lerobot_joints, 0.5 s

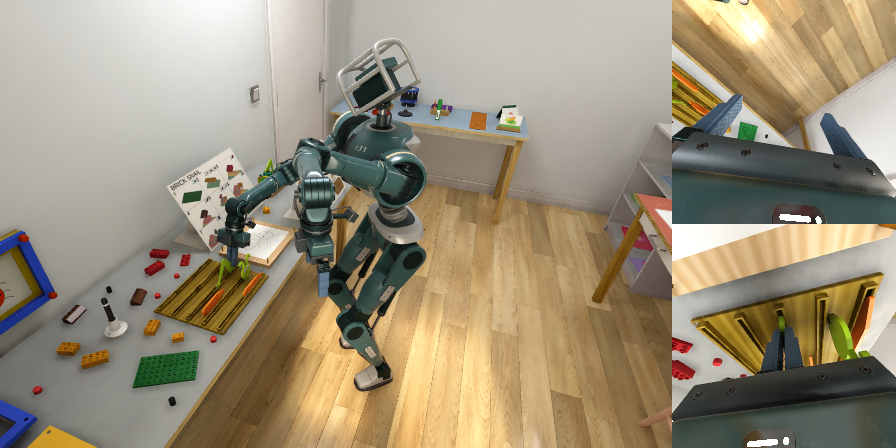R joints 60 0 -63 52 -126 70 170, 588 47 43, 21 28 -94, -81 59 0, 5. L joints 113 1 85 79 69 98 97, 390 546 363, 0 0 -100, 0 100 0, 110. Torso joints 395. Base. Camera 545 1190 932, -25 -80 -55, -96 28 3
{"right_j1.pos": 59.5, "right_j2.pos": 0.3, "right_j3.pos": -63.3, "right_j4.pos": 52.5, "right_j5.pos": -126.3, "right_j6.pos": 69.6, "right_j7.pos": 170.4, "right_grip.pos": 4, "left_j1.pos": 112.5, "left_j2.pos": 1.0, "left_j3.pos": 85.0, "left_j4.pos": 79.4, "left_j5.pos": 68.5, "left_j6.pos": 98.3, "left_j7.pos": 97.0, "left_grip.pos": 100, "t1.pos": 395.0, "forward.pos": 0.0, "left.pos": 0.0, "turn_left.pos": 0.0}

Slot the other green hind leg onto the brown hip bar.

{"right_j1.pos": 61.3, "right_j2.pos": 1.4, "right_j3.pos": -62.7, "right_j4.pos": 56.1, "right_j5.pos": -125.8, "right_j6.pos": 73.0, "right_j7.pos": 172.3, "right_grip.pos": 0, "left_j1.pos": 112.5, "left_j2.pos": 1.0, "left_j3.pos": 85.0, "left_j4.pos": 79.5, "left_j5.pos": 68.5, "left_j6.pos": 98.2, "left_j7.pos": 97.0, "left_grip.pos": 100, "t1.pos": 395.1, "forward.pos": 0.0, "left.pos": 0.0, "turn_left.pos": 0.0}
